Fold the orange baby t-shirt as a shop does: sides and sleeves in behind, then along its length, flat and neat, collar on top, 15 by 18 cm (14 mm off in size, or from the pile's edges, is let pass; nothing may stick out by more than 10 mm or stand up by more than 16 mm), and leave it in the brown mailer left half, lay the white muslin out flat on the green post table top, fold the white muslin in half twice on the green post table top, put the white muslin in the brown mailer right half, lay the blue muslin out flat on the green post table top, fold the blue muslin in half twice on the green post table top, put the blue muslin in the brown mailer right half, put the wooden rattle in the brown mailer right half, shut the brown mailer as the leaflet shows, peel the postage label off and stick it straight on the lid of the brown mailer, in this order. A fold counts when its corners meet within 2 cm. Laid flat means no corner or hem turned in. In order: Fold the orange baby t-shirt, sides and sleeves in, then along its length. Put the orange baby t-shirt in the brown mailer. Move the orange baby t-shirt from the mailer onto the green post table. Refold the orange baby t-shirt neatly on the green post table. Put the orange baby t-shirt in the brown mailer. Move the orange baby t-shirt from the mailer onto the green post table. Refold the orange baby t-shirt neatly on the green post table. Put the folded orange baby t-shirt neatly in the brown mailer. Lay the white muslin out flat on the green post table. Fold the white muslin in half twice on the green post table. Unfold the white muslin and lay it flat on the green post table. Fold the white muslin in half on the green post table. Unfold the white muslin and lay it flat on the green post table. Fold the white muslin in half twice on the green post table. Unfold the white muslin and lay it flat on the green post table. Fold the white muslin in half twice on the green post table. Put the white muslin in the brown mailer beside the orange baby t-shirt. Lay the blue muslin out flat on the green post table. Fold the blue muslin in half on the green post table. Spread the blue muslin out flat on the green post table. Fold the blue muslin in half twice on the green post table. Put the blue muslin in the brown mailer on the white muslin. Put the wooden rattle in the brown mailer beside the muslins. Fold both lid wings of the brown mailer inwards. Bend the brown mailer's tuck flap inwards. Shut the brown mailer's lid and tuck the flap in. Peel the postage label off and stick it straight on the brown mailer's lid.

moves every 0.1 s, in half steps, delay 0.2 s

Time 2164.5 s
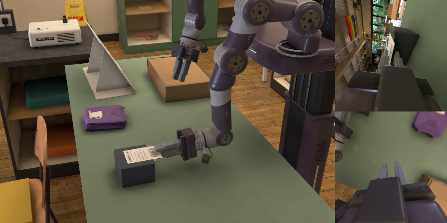C528 R511658611471590468427500568022e535537633 L490688531405511472510599503018e551613549

L502498502500500500491
hold
hold
hold
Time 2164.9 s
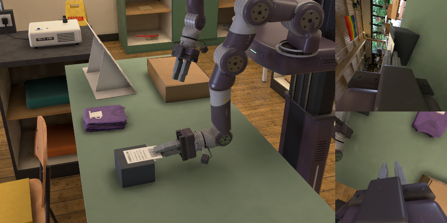C528 R511658611471590468427500568022e535537633 L490688531405511472511599503008e551613549

L502498500500500500492
hold
hold
hold
hold
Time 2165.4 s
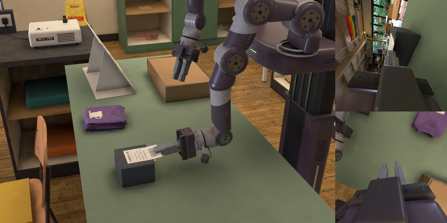C528 R511658612471590468427500568022e535537633 L490687531404510472509600503000e551613549

hold
hold
hold
L502504500501500494500
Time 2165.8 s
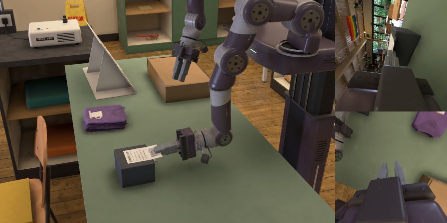C528 R511658611471590468427500568022e535537633 L490687531404509472509600503000e551613549

L502502500502500489500
L502502500502500487500
L502502500502500487500
L502500500502500487500
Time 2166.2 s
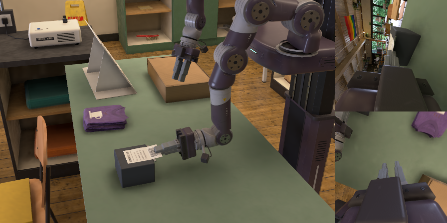C528 R511658611471590468427500568022e535537633 L490687531405513472512599504000e551610549

L502500500502500487500
L502500500502500489500
L502500500502500489500
hold
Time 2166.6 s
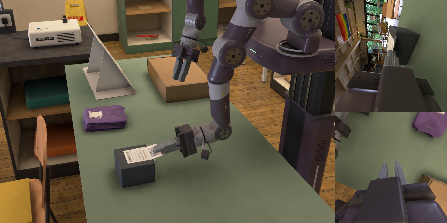C528 R511658611471590468427500568022e535537633 L490686531406521473520598506000e549606548

hold
hold
L502500500501500494500
L502498500504500487500
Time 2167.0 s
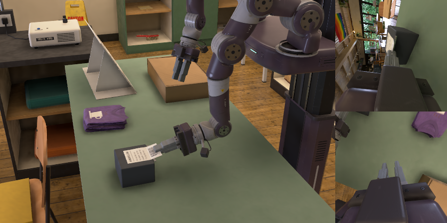C528 R511658611471590468427500568022e535537633 L490686531407524473523597507000e549604548

L502496498505500483500
L502494498505500483500
L500492500505500483500
R502498500 L500492500505500481500
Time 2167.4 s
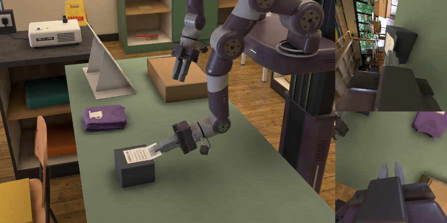C528 R511658611471590468427500568022e535537633 L490685531409533474532594509000e547597547

L500492500505500481500
L500492500505500483500
L500492498505500483500
L500492498503500483500
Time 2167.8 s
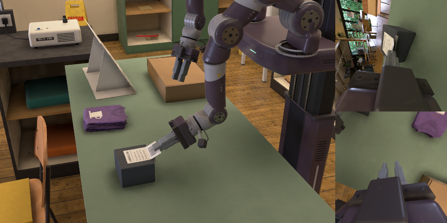C528 R511658611471590468427500568022e535537633 L489684531415547476545588513000e546587547

L498492498504500487500
L496490499504500489500
L498492500502500489500
L496490501502500491500
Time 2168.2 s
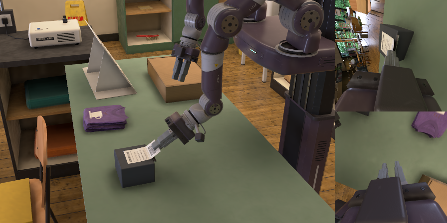C528 R511658611471590468427500568022e535537633 L489682531422558478556582516000e545581546

L496490501502500489500
L496490499502500489500
L498490500504500489500
L498490500504500489500
